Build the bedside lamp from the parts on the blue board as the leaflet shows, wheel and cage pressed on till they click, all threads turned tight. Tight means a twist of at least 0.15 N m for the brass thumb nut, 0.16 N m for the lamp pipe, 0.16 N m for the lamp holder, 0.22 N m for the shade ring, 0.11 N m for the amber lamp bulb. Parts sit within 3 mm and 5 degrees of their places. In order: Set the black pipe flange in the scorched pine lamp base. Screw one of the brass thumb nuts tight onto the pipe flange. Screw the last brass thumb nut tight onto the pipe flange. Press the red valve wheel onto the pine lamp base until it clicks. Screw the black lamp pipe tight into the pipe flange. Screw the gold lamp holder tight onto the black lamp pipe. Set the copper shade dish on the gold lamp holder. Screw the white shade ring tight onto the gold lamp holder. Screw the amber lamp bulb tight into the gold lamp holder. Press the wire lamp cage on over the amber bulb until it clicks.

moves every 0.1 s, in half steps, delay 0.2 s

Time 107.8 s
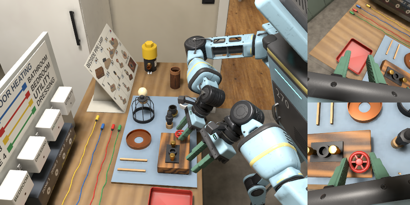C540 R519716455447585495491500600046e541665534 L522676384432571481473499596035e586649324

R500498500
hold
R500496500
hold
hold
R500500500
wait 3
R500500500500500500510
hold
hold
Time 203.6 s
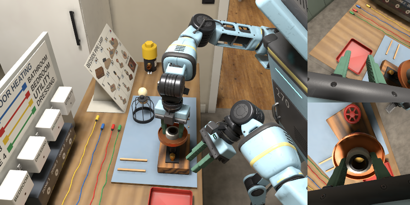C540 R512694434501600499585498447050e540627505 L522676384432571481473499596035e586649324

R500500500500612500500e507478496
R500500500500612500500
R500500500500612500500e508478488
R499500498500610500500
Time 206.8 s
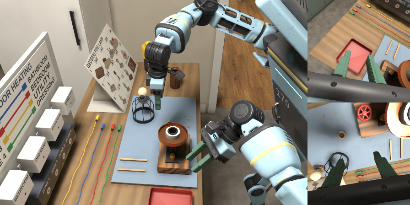C540 R499685470500600498495498400064e545618530 L522676384432571481473499596035e586649324

R463528608501434502500e511532556
R462530606501434502500e515530551
R462530606500434500500e514530544
R462532606500436500500
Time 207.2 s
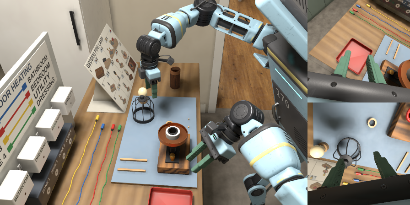C540 R490691494500600498543498410064e547625544 L522676384432571481473499596035e586649324

R465540604503438500500
R467536594501440502500
R476538573500450500500
R483538551500462500500
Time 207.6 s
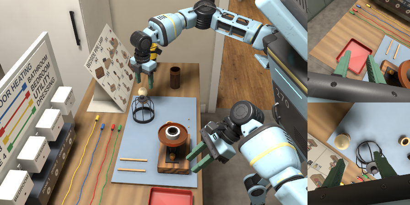C540 R482700520501600498583498444064e550635554 L522676384432571481473499596035e586649324

R490534525501478502500
R497530508e499506498
R500518500
hold
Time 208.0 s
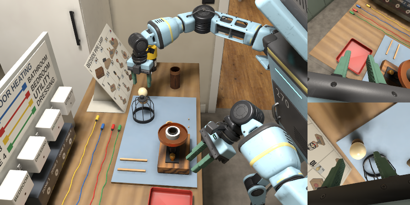C540 R479708527502600498592498460064e549639554 L522676384432571481473499596035e586649324

hold
hold
R497514500501500502500
R497530500
R500542500501500502500
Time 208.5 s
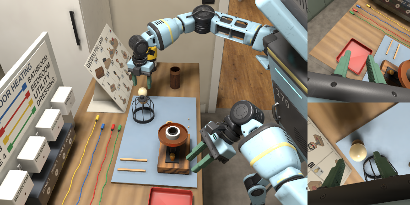C540 R479708527501600499592498460064e549639554 L522676384432571481473499596035e586649324

R500546500
R500538500
R500526500
hold
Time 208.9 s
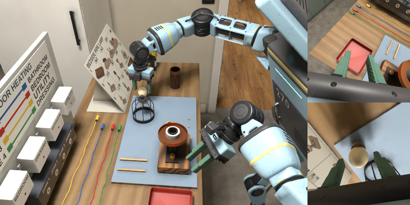C540 R479716527500600499592499460064e549643554 L522676384432571481473499596035e586649324

R500504500
hold
hold
R500500500500500500469
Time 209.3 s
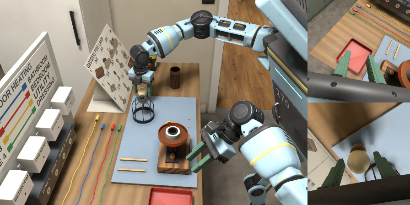C540 R479720527500600499592499460064e548645553 L522676384432571481473499596035e586649324

hold
hold
hold
hold
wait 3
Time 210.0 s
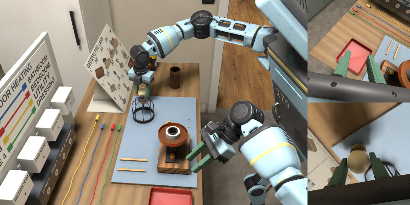C540 R479720527500600499592500460044e548645553 L522676384432571481473499596035e586649324

R500488500
R500468500
R500440497500486500500e505468503
R505414490500462500500e505458503
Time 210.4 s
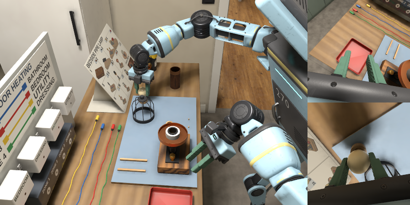C540 R479718527500600499592499460044e548644553 L522676384432571481473499596035e586649324

R509400474500442500500e507458502
R516402454500430500500e503458495
R522414436502426499500e501458486
R526422423502424499500
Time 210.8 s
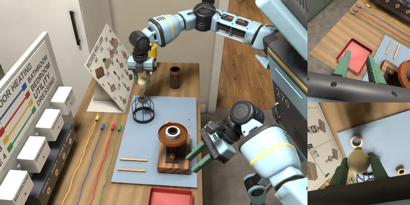C540 R481697521500600499600500499044e550634554 L522676384432571481473499596035e586649324

R531436413502424499500
R533444406500424500500
R535454402499424498500e489474462
R535462399499424498500e488478458
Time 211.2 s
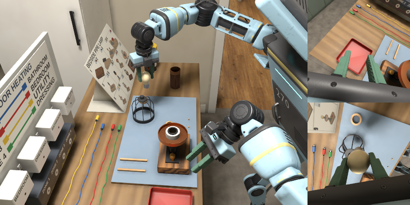C540 R487682503500600500584500554044e549627549 L522676384432571481473499596035e586649324

R536466398500424500500e485480452
R538474397500424500500e485484449
R536476395500426500500e486486444
R537478392500426500500e485490436
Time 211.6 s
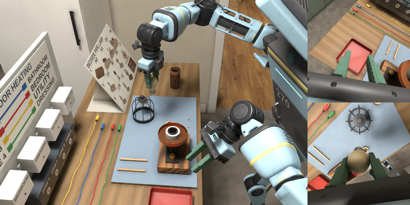C540 R495674480500600500540500592044e546623538 L522676384432571481473499596035e586649324

R538484394499424498500e485496434
R538492394499424498500e486500428
R536494395500426500500e490498424
R536500395500426500500e492504420
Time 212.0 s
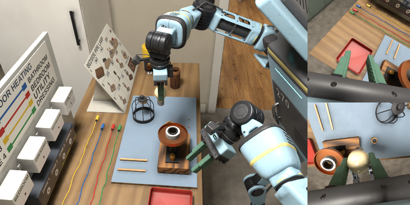C540 R503671460500600500490500600044e543621527 L522676384432571481473499596035e586649324

R531506407500434500500e496506427
R525510428498448501500
R518518453497464500500
R509522477499480498500
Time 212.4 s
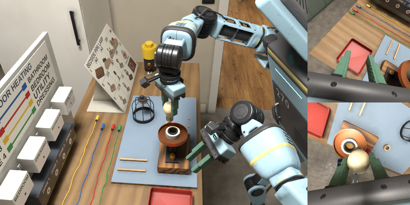C540 R510671439500600501442500581044e541622510 L522676384432571481473499596035e586649324

R502520493500492500500
hold
hold
hold
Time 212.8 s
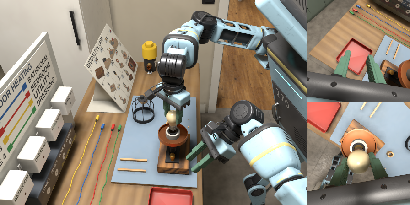C540 R512675434500600500431500573044e540625505 L522676384432571481473499596035e586649324

R500502500
R500508500
R500512500
R500512500
R500510500
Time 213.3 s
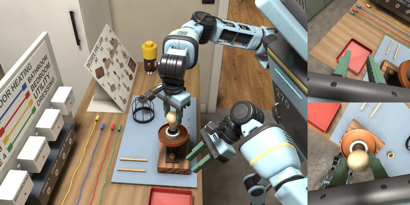C540 R512677434500600500431500573044e540625505 L522676384432571481473499596035e586649324

R500510500
R500512500
R500512500
R500512500
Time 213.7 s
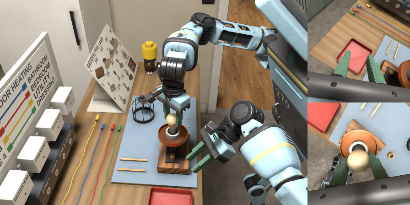C540 R512679434500600500431500573044e540626505 L522676384432571481473499596035e586649324

R500510500
hold
hold
R500502500500532500500e503492500
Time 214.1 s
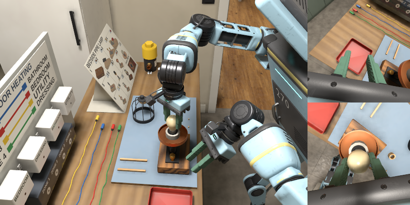C540 R512681434500600500431500573044e539628506 L522676384432571481473499596035e586649324

R500500500500568500500
R500500500500592500500e504486499
R502500499500606500500
R500500497500610500500e505484493
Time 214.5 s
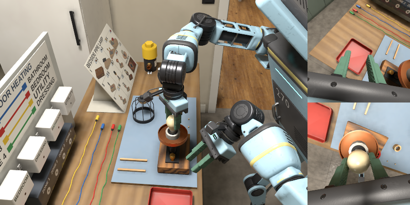C540 R512681434500600500469500595044e540626505 L522676384432571481473499596035e586649324

R499500498500612500500
R499500498500612500500e506486498
R499500498498612501500
R499500498498612501500e506480495
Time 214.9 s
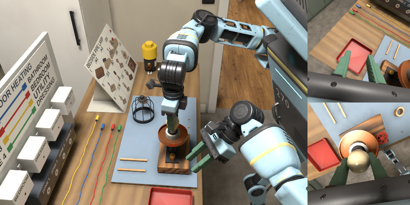C540 R512681434501600500550499586044e541623504 L522676384432571481473499596035e586649324

R499500498500612500500
R499500498500612500500e508480493
R499500498498612501500
R499500498498612501500e508478493
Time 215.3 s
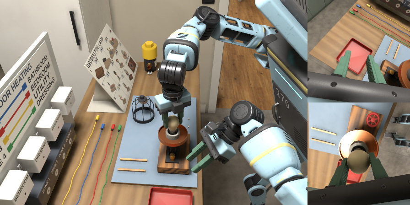C540 R512681434501600500596499529044e542620504 L522676384432571481473499596035e586649324

R497500500500612500500
R497500500500612500500e512480490
R498500501500612500500
R500498500501612502500e513476491
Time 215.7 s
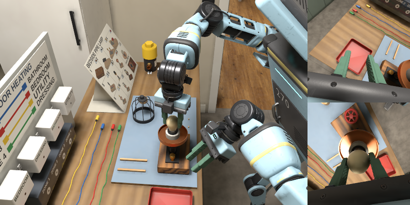C540 R511681434501600500585499447044e544616502 L522676384432571481473499596035e586649324

R500498500501612502500
R498498501500612500500e514476485
R500498500500612500500
R500498500501612502500e518474484
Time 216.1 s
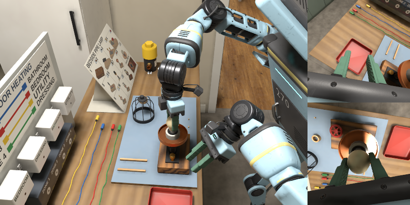C540 R511681434501600500516500401044e546611500 L522676385432571481473499596035e586649324

R500498500500610500500
R500498500500610500500e520474480
R500498500500612500500
R500498500500612500500e522476476
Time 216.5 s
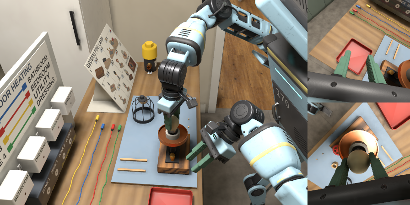C540 R511682434501600500429500429044e551605496 L522676385432571481473499596035e586649324

R500498500500604500500
R502498499500564500500
R499498498500522500500
R499498498500504500500
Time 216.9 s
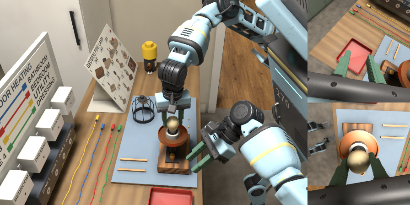C540 R511682434501600500401501489044e554601492 L522676384432571481473499596035e586649324

hold
hold
R500500500
hold
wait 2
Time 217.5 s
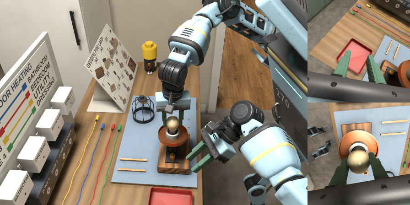C540 R511682434501600500400501494044e555601492 L522676384432571481473499596035e586649324

R499498498500466500512e480520523
R500498497500432500500e459546548
R498498501500410500500
R497502503500396500500
R502498499500390500500
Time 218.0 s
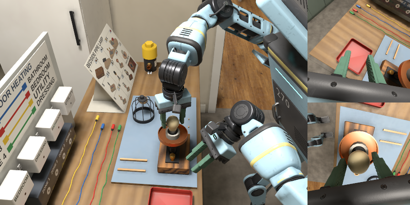C540 R512681434500600500408500461056e550605497 L522676384432571481473499596035e587649324

R502502499500388500500
R500502500500388500500e488522510
R500502500502388499500
R502500499502388499500e491518505
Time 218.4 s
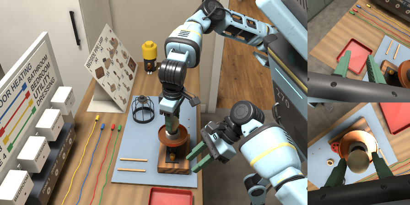C540 R511681434500600499478499402056e545613502 L522676384432571481473499596035e586649324

R500498500500388500500
R500500500500388500500
R501504502500388500500e492518507
R500500500500390500500
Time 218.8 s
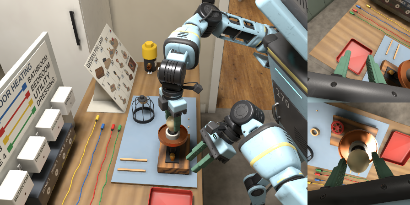C540 R511681434501600500559499419056e543619503 L522676384432571481473499596035e586649324

R502498499500388500500
R500502500500388500500e493516501
R498500501500388500500
R500500500500388500500
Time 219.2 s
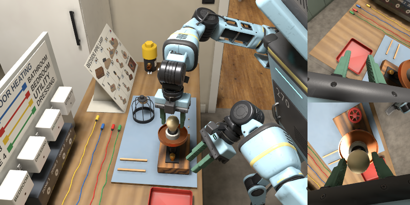C540 R512681434501600500598499481056e541622504 L522676384432571481473499596035e586649324

R500498500500388500500e496514501
R500502500500388500500
R500502500500388500500e497510500
R500502500500390500500
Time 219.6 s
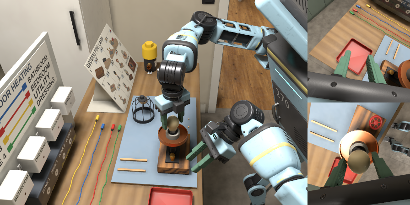C540 R511681434501600500572499569056e540626505 L522675384432571481473499596035e586649324

R500498500500396500500
R500500500500436500500
R500500500500478500500
hold
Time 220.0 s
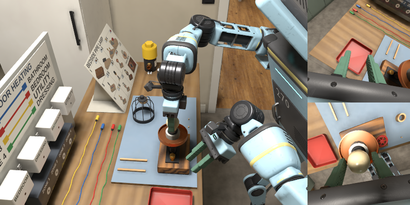C540 R511681434501600500511500599056e539629505 L522676384432571481473499596035e586649324

hold
R500502500500534500477e503490500
R500502500500568500500
R500500500500592500500
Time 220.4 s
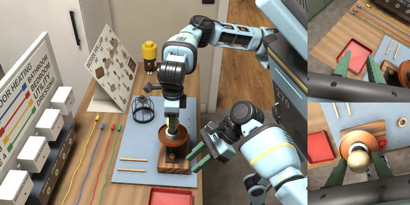C540 R511682434501600500520499598056e539628505 L522676384432571481473499596035e586649324

R500500500500606500500e504484499
R500500500500610500500
R502500499500612500500
R500500500500612500500e504486499
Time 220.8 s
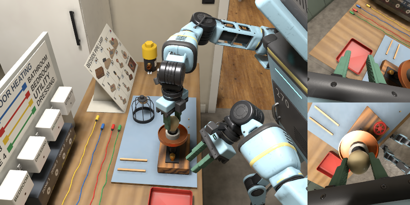C540 R511682434501600500575499566043e540626505 L522676384432571481473499596035e586649324

R499500498500612500500
R499500498500612500500e507480496
R499500498500612500500
R499500498500612500500e509480498
